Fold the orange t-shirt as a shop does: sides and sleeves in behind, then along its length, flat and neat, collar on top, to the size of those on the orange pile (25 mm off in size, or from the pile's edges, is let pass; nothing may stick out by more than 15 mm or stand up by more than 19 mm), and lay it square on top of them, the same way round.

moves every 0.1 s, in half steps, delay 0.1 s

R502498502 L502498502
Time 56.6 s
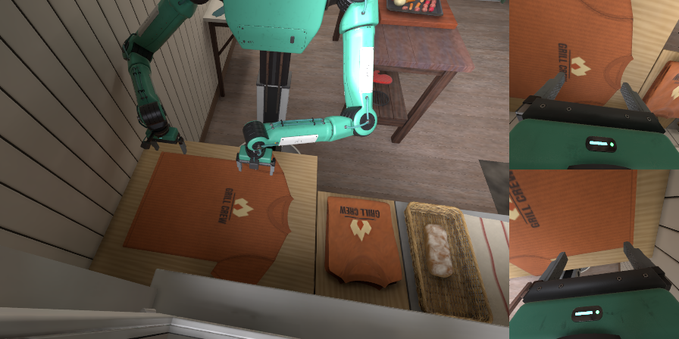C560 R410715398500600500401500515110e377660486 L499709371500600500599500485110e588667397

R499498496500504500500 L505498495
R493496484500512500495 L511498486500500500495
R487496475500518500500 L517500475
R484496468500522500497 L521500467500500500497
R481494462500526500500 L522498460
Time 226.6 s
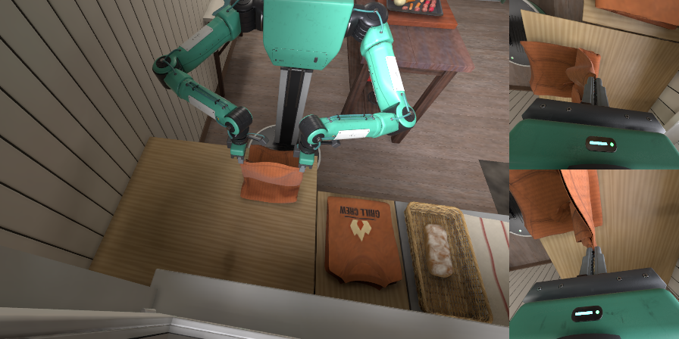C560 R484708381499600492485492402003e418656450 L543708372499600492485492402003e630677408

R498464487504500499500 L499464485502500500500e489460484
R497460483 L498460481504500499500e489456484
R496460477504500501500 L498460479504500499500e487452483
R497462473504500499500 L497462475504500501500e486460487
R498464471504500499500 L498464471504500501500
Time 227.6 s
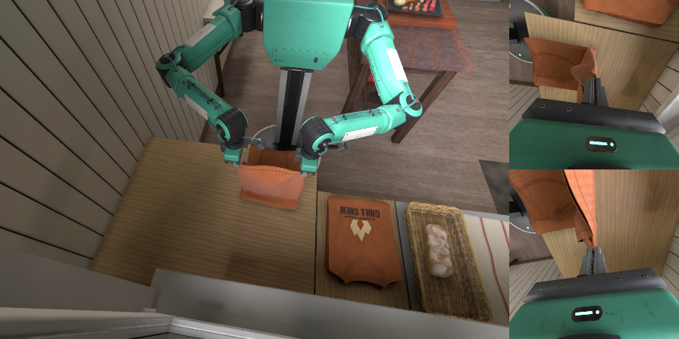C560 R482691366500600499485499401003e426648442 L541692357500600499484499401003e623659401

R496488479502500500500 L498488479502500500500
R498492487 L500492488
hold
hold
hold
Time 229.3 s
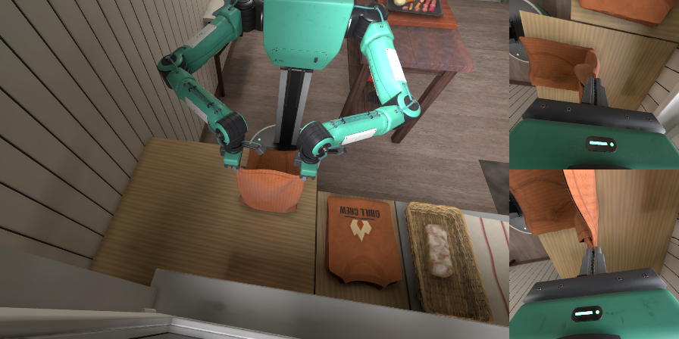C560 R482694365499600497484497401003e427648441 L541694356499600497485497401003e621659401

R506536532492500500500 L506534532494500501500
R505536536492500500500 L507536534491500502500
R506534540492500500500 L506534540489500502500
R507534544492500500500 L507534544490500500500
R507532546489500502500 L507534548489500502500
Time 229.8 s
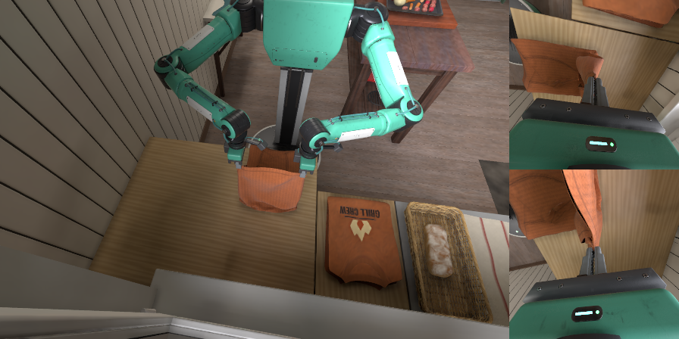C560 R483704373499599490485489402003e421653446 L542704364498599489485489402003e628666404

R507532548489500502500 L509532549489500502500e528520512
R509528549489500502500e476512526 L509530549489500502500
R509528549487500502500 L509526549489500502500
R509524547487500502500 L507524548489500502500
R507522546487500502500 L507524546487500502500
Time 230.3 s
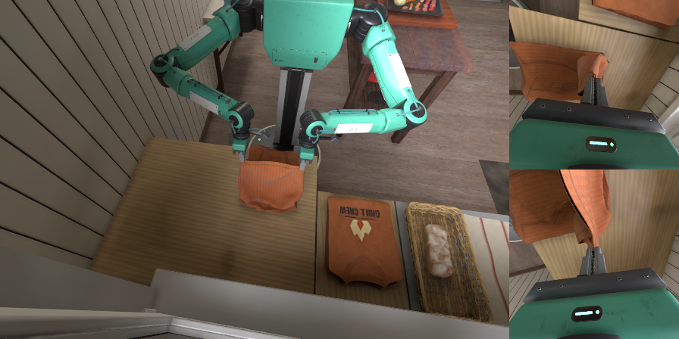C560 R485713386497598478485478404003e414658454 L544713377497598478485478404003e636672408

R508518542487500502500 L506520542487500502500
R506516540489500502500 L506516540489500502500
R505514536491500502500 L507514536492500500500
R504510529491500502500 L506512532492500500500
R505508525492500500500 L505508525494500501500
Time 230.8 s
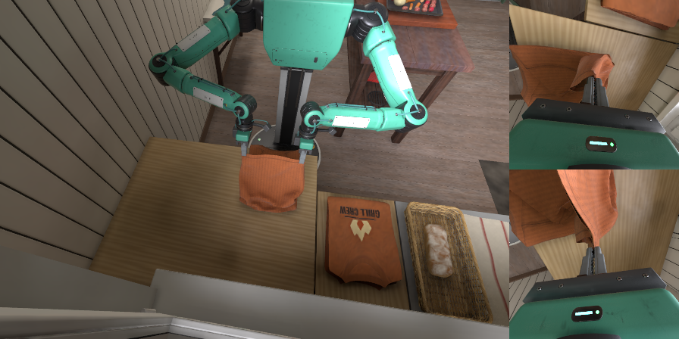C560 R486718396495595469485468406003e410661461 L545718387495595469486468406003e641677411

L503504515
R503500507 L503500507
L502498502
hold
hold
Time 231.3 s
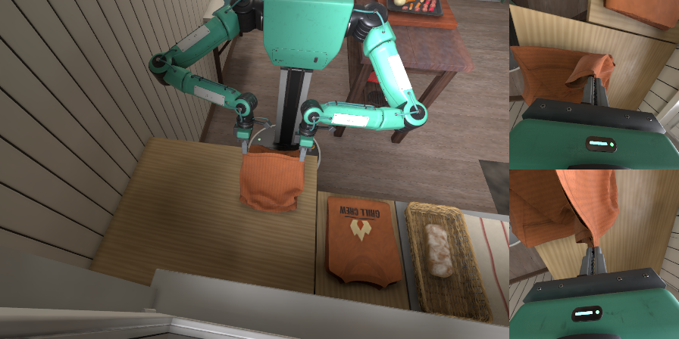C560 R487719399495594466485466407003e409663462 L546719390495594467486466407003e642678412

hold
hold
hold
hold
hold
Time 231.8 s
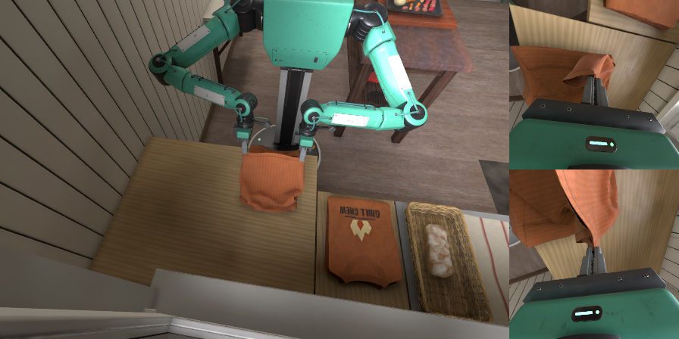C560 R487719399495594466485466407003e409663462 L546719390495594467486466407003e642678412

hold
hold
hold
hold
hold
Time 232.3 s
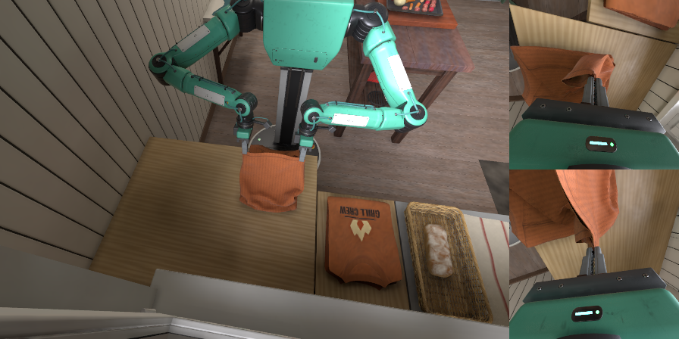C560 R487719399495594466485466407003e409663462 L546719390495594467486466407003e642678412

hold
hold
hold
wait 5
R502502513496500501500 L502502511496500501500
R504504521494500501500 L504506521494500501500
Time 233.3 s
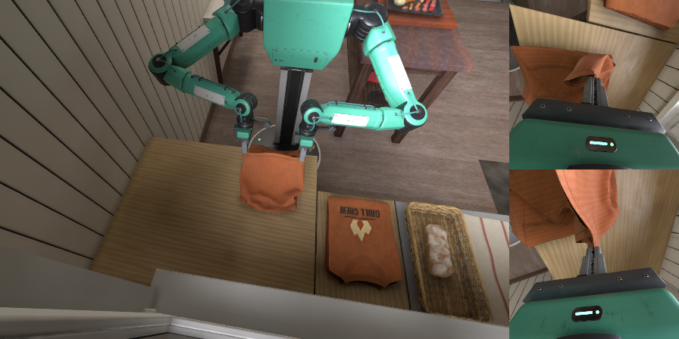C560 R487719399495594466485466407003e409663462 L546719390495594466486466407003e642678412

R504508529492500500500 L506508530492500500500
R506510532491500502500 L505510534489500502500
R507514536489500502500 L505514536489500502500
R507514538489500502500 L507516536489500502500
R506518540487500502500 L506518540487502502500
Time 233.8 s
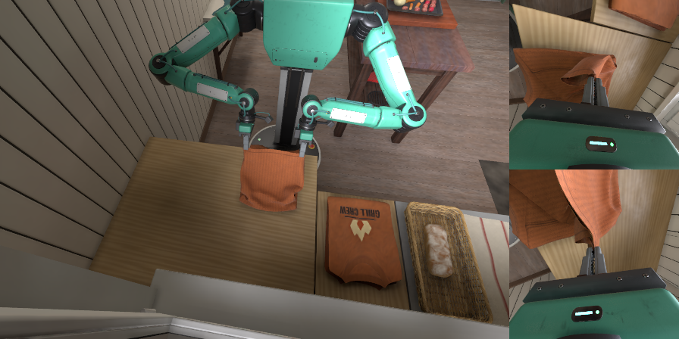C560 R488722407494591458486458410003e407665466 L547723398494591458486458410003e643681414

R506522540487500504500e495516515 L506520542487500502500
R506524542485500503500e497518516 L507524544487500502500
R507524544485500503500 L507526544485500501500
R509528545485500501500 L507528544484500501500
R508530542484500501500 L506530542483500503500
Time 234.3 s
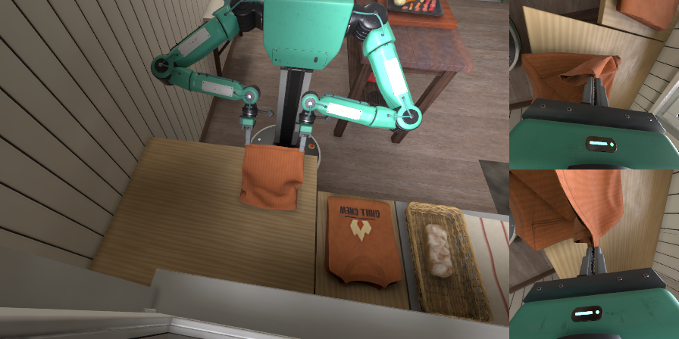C560 R490729418492584447487446417003e406671471 L549729409492584447487446417003e644687418

R506534542483500503500 L508536542485500503500e501524516
R506536540483500503500 L508538540485500503500
R507538536485500503500 L507538538485500501500
R507538536485500503500 L507538536485500501500
R505538534485500503500 L505536534485500503500
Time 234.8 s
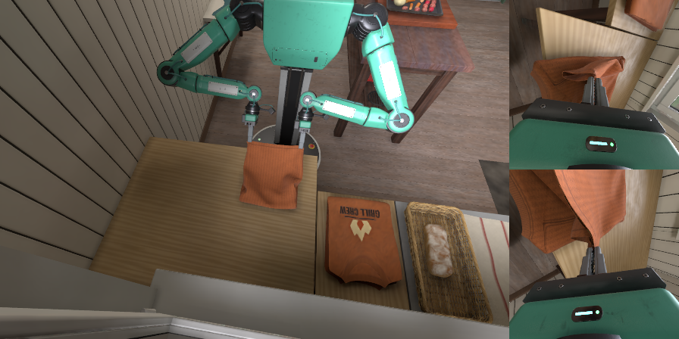C560 R492739428490576435488435425003e407681477 L550739420490576435489435425003e644695423

R504536529485500503500 L506536532485502503500
R505534527485500501500 L505534527485502501500
R505532525487500502500e508524512 L504532523487500502500
R504530521489500502500 L504530521489500502500
R503526517489500502500 L505528517490500500500e492514509
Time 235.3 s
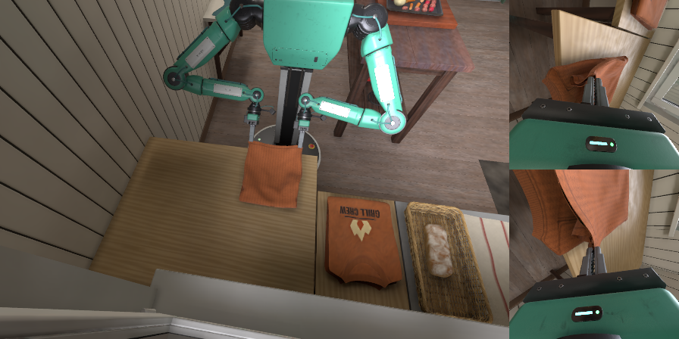C560 R493749436489566426490425434003e409690483 L551749427488566426490425434003e643703429

R503524515491500502500 L505524515492500500500e493512507
R504520513492500500500 L504520513494500501500e495510507
R502510509 L502510509496500501500
L501502504
hold
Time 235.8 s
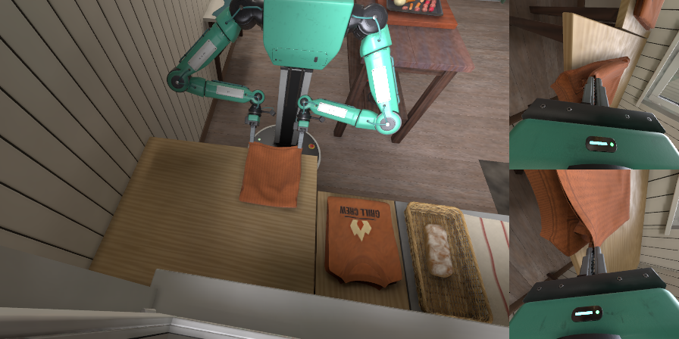C560 R493754438488562422490421439003e411694485 L552754430488561422490421439003e641706431

hold
R502498502
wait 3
R502502502498500502500 L502502502498500502500
R501506504496500501500 L501506504496500501500
R503508507496500501500 L501508506
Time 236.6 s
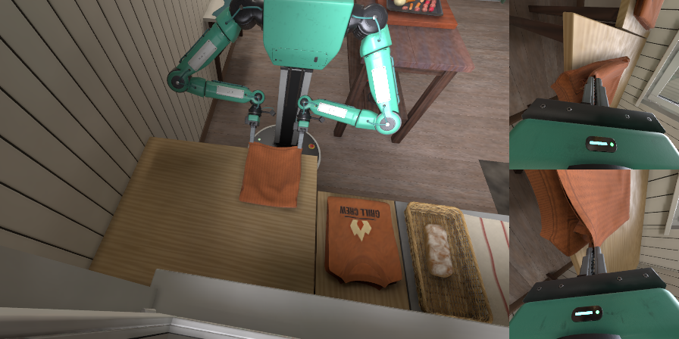C560 R493755439488561421491420440003e411695486 L552755430488560421491420440003e641707431

R503508507496500501500 L501508506496500501500
R501510506494500501500 L503510507494500501500
R501510506492500500500 L503512507492500500500
R502512509492500500500 L502512509492500500500
R502514511494500501500 L502514509492500500500
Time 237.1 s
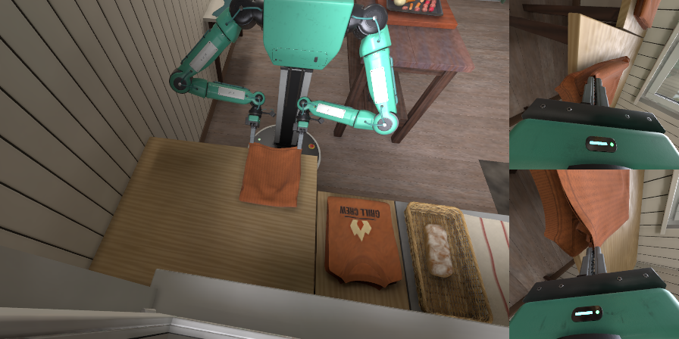C560 R493757440488556418491417444003e412697487 L552758431487556418491417444003e640709433

R502514509491500502500 L502516509493500503500
R502516509491500502500 L502516509491500502500
R504516509491500502500 L502516509491500502500
R502516509492500500500 L502516511492500500500e500516518
R502512511492500500500 L502512511492500500500e505518524
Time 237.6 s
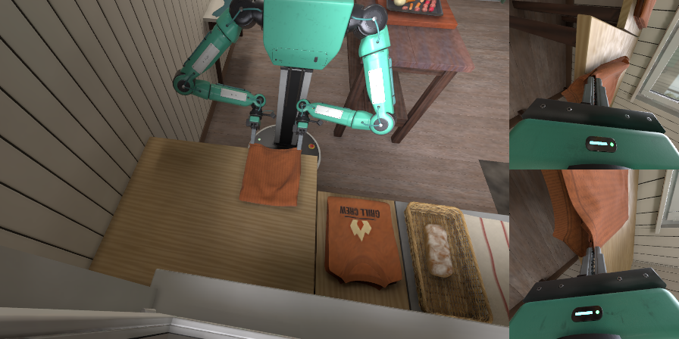C560 R494762442487550414492413451003e415701489 L553762433487550414493413451003e639712436

R502508513494500501500 L502508511494500501500e507518524
R502504513494500501500 L504506513496500501500e507516524
R504504513496500501500 L503504515496500501500e507514524
R503502515498500502500 L503502517e507512524
R503500517498500502500 L503500517496500501500e510512522
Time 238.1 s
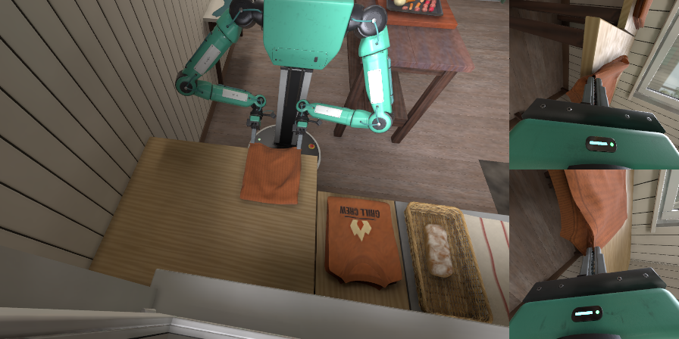C560 R494764445486546412493411455003e417704491 L553765436487546412493411455003e641717444

R503498515 L503498515e510512522
R504498511498500500500 L504498511e510510520
R503498507498500500500 L503500507e506506511
hold
hold
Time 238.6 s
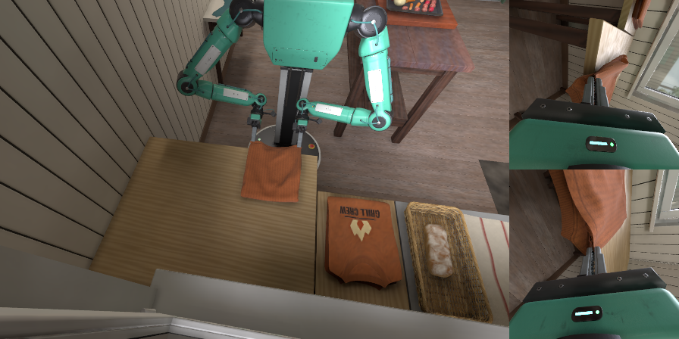C560 R495764447486544411493410456003e417705492 L553765439487544411494410456003e643719448

hold
L502498502
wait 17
R502496500500500500510 L500496500498500500509
R500494500500500500519 L500494500498500500519
R500492500 L500492500500500500500
R502492502500500500504 L502490502500500500504
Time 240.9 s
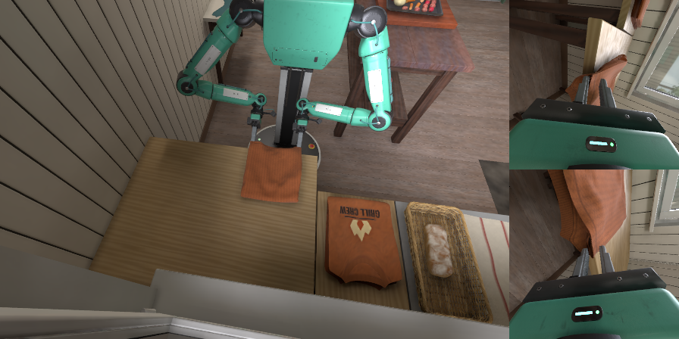C560 R494764447486544411493410456022e417704492 L553764438487543411493410457022e643719448

R502492511e501500496 L504492511e506504509
R504492521498500500504e502502500 L504494521500500500504e510510522
R507494528 L502494529e511516535
R510498531500500502512 L500498531500500500512e512518543
R513504527498500502500 L496504528498502502500e506520540
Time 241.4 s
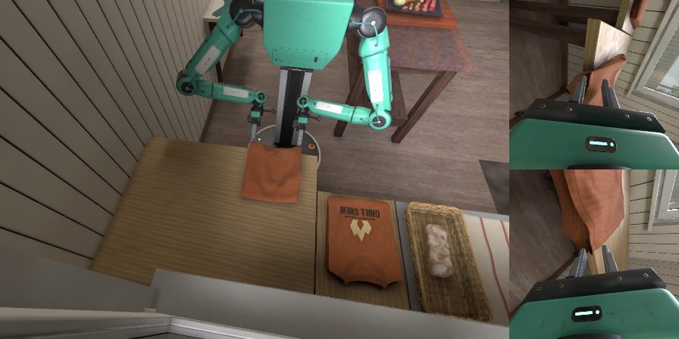C560 R495762451487544411493410457030e417705492 L554762442487544411493410457030e644721452

R515510519496500501518 L493510525496502501518e498518532
R514516511496500501500 L489514516496500501500e489516522
R515518505496500499522 L486518507496500501522e483512513
R517520497498500500500 L487522502e483508505
R514522491500500502517 L487522495498500500518
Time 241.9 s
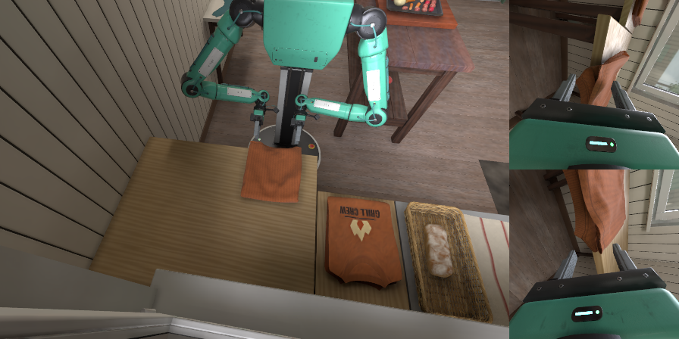C560 R499766455486541410493409459081e421710493 L551766447486541410494409459080e643726460

R509518484500500500500 L488518487
R502514478 L492514480
R498508471 L493510472
R497504465 L495504466
R495500462 L497500463
